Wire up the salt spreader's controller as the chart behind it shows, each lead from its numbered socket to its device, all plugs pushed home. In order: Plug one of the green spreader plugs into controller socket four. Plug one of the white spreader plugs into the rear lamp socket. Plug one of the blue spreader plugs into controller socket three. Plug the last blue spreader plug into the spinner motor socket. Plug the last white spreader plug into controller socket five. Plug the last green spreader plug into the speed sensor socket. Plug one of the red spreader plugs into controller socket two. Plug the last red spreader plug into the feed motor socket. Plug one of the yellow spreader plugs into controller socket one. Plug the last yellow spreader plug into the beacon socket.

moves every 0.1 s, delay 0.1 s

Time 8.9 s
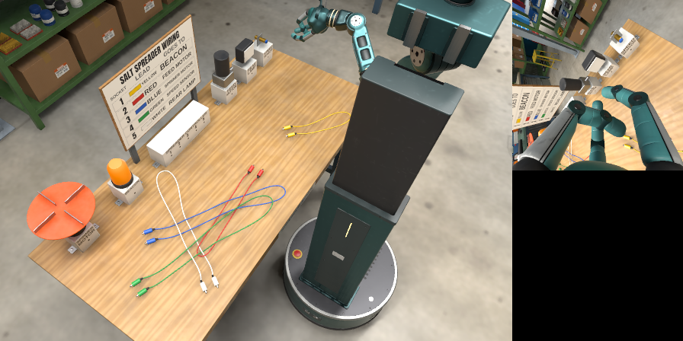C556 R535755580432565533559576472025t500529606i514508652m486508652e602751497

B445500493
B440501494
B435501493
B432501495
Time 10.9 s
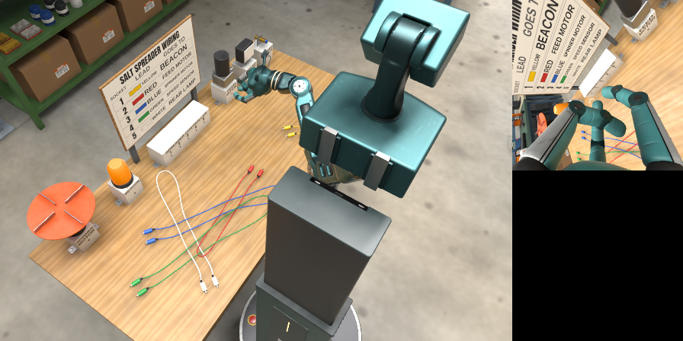C556 R485755505432565533559576471025t500529606i514508652m486508652e550751420

hold
R500500500
hold
hold
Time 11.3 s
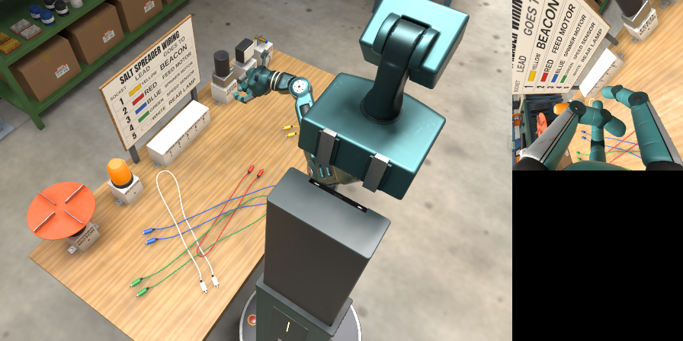C556 R485754504432565533559576471025t500529606i514508652m486508652e550751420

hold
R495498489500499500500 B500500500
R490496478500496500500
R484497467500493500500
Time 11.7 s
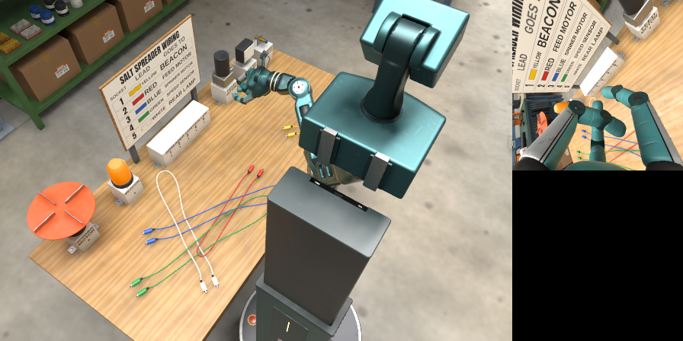C556 R483754502432565532559576472025t500529606i514508652m486508652e550751419

R481498460500491500500
R478500454500489500500
R477500452500488500500
R477500452500488500500
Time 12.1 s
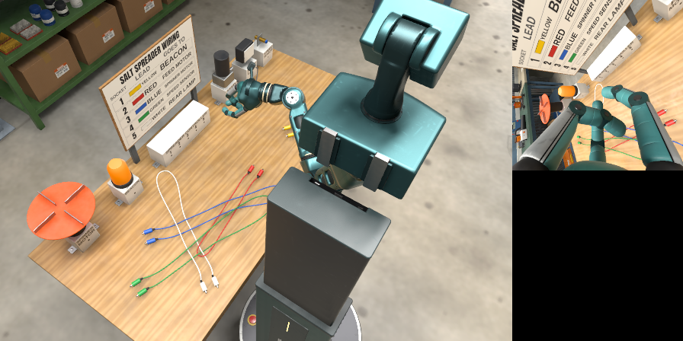C556 R475753484428565523563576481025t500529606i514508652m486508652e549754411

R477500452499489500500
R476500452499489500500
R476500452500488500500
R477500452500488500500
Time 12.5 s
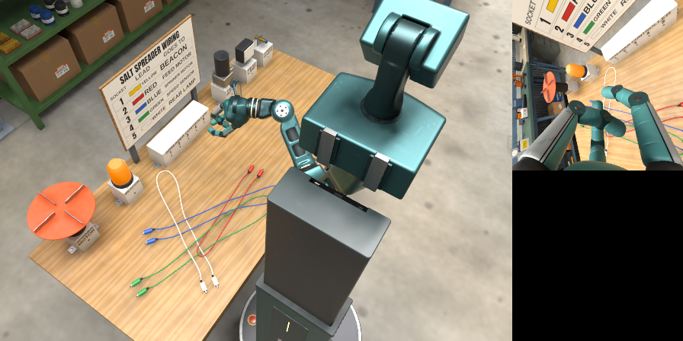C556 R464753462425566510565575491025t500529606i514508652m486508652e548757404

R477500452499489501500
R476501451499489501500
R477500452500489500500
R477501452500489500500
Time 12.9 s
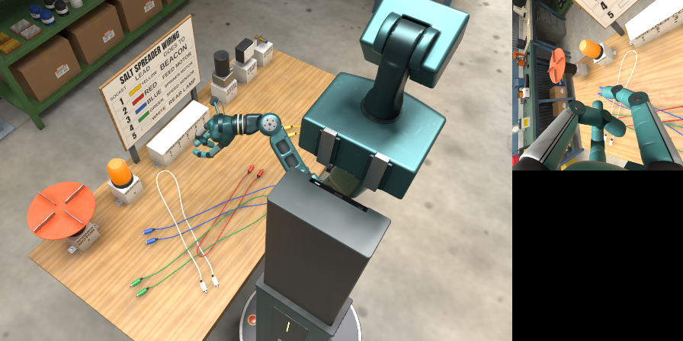C556 R454754441425566498566575502025t500529606i514508652m486508652e547758398

R476501452500488500500
R476500452499488500500
R476500452499488500500
R477501452500489501500
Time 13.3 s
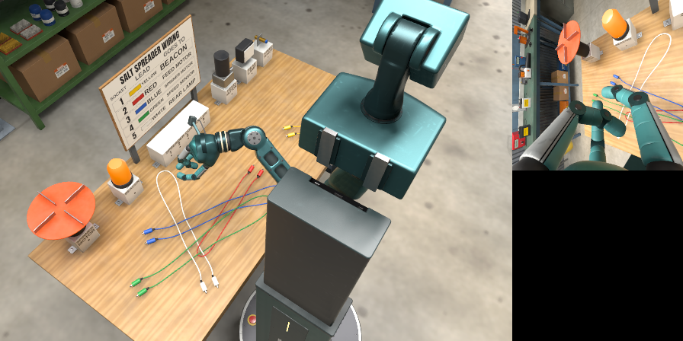C556 R442754417427566483564575514025t500529606i514508652m486508652e543758394

R477501452500489501500
R477500452500488500500
R476500452500488500500
R476501452499487500500
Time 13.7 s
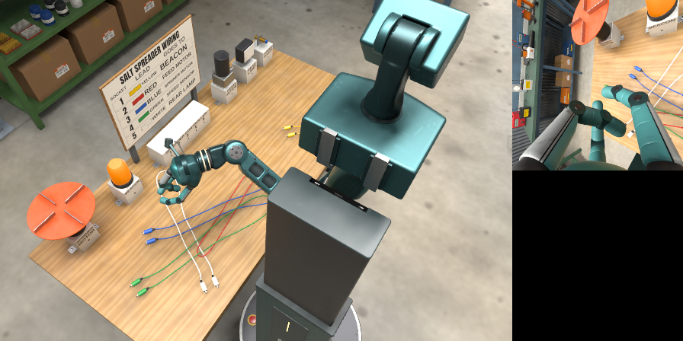C556 R433754399430566473561575524025t500529606i514508652m486508652e539757392

R476501453499487500500
R477500455500487500500
R480500459500488500500
R485500469500490501500
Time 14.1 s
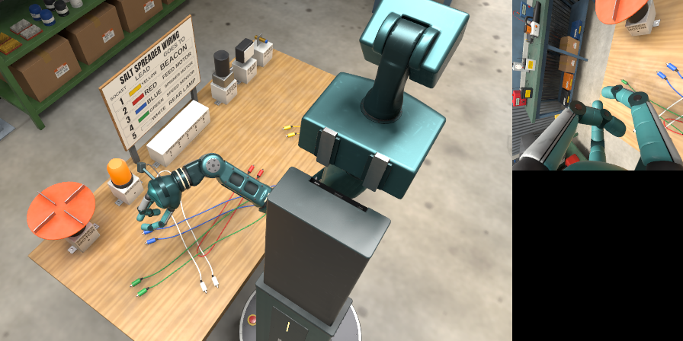C556 R422755376437566459555575536025t500529606i514508652m486508652e527754390

R490500479499492501500
R495500489499495500500
hold
hold
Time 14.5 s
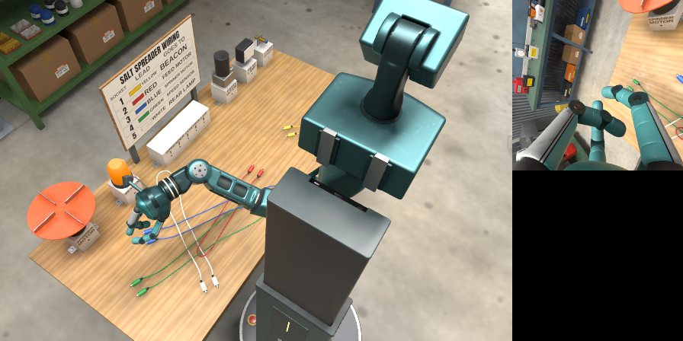C556 R419755370441566454552575540025t500529606i514508652m486508652e523752390

hold
hold
R500502500
R500506500e500507500
R500512500e500513500
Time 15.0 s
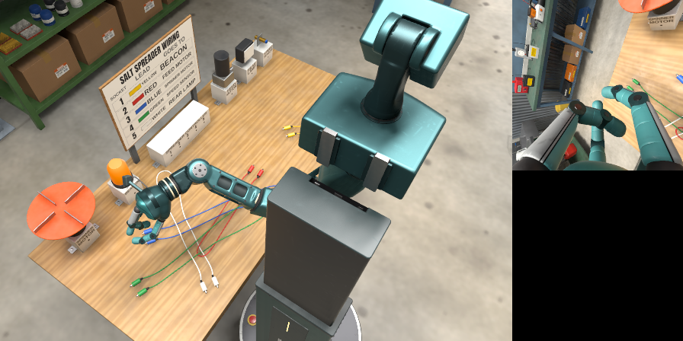C556 R419755370441566454552575540025t500529606i514508652m486508652e523752390

R500516500e500518500
R500520500e500520500
R500524500e501522500
R500527500e502522500
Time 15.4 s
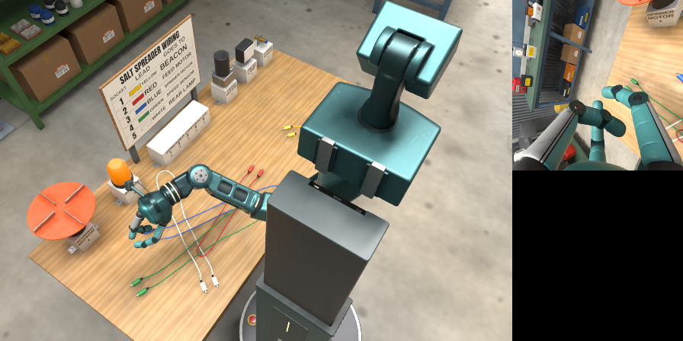C556 R419764370441566454552575540025t500529606i514508652m486508652e523761390

R500524500e501521500
R500521500e500521500
R500520500e500521500
R500519500e500521500
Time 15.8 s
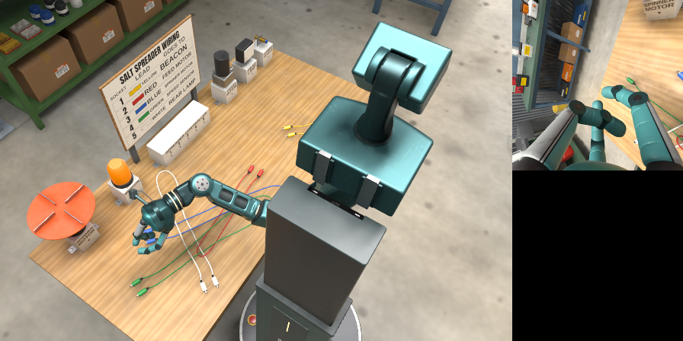C556 R419773370441566454552575540025t500529606i514508652m486508652e523768389

R500520500e500521500
R500521500e500521500
R500521500e500521500
R500521500e500521500
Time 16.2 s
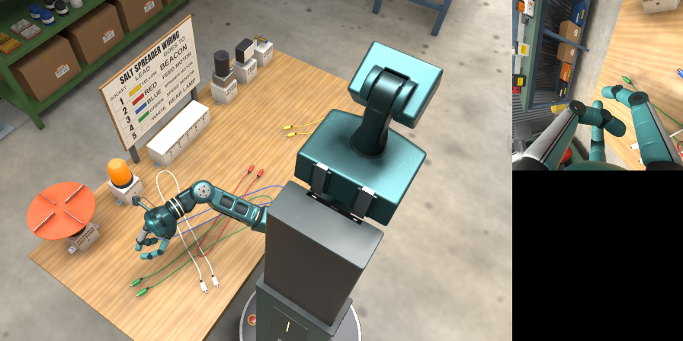C556 R419783370441566454552575540025t500529606i514508652m486508652e523780389

R501521500e500521500
R501520500e500521500
R500520500e500521500
R500521500e500521500
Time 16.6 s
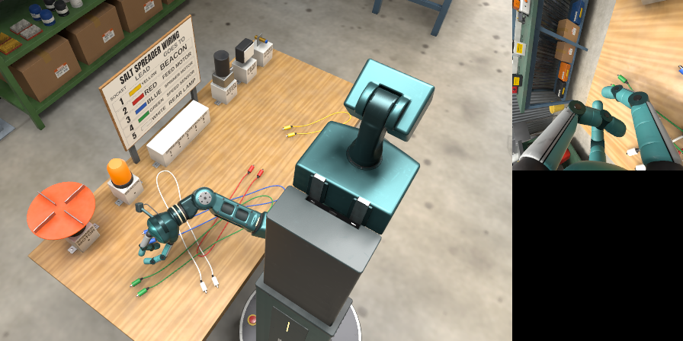C556 R419791370441566454552575540025t500529606i514508652m486508652e523786389

R500521500e500521500
R500521500e500521500
R500521500e500521500
R500520500e500521500
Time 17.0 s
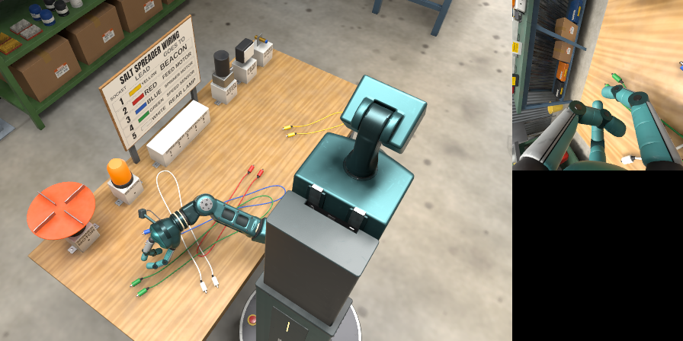C556 R419800370441566454552575540025t500529606i514508652m486508652e523796389

R500520500e500521500
R500520500e500521500
R500519500e500521500
R500515500e498520500
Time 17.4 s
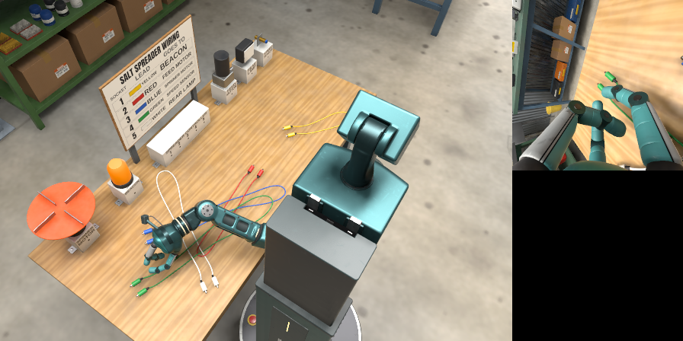C556 R419810370441566454552575540025t500529606i514508652m486508652e523807389

R500510500e498515500
R500505500
hold
hold
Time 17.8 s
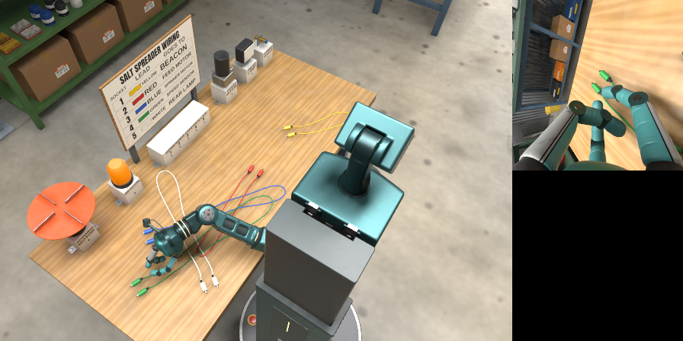C556 R419814370441566454552575540025t500529606i514508652m486508652e523811390

hold
hold
R499502500
R493507498
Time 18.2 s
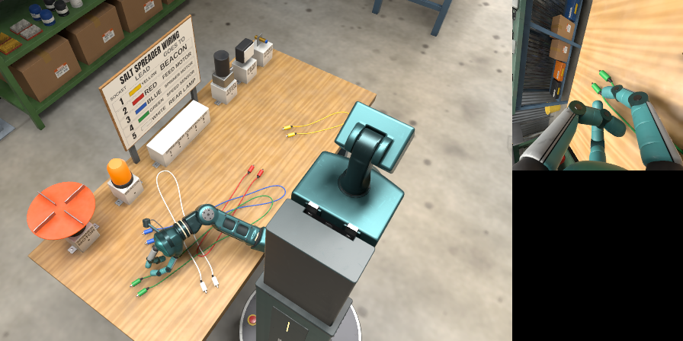C556 R419814370441566454552575540025t500529606i514508652m486508652e523811390

R486513496
R482520495
R482524495
R487522497500500501500
